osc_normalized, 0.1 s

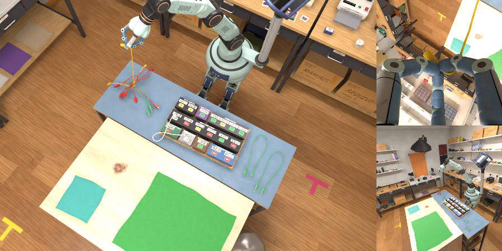R 538 -278 588, 54 -37 -75, 25 93 -27, 0, tips 0 -7 131, 8 3 135, -8 2 135. Base. Camera 1095 351 1626, -34 -18 -92, -52 85 2

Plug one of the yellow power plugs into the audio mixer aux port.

[-0.008, -0.001, 0.010, -0.008, -0.002, 0.012, 0.63, 0.000, 0.000, 0.000, 0.000, 0.000, 0.000, 0.000, 0.000, 0.000, 0.000, 0.000, 0.000]
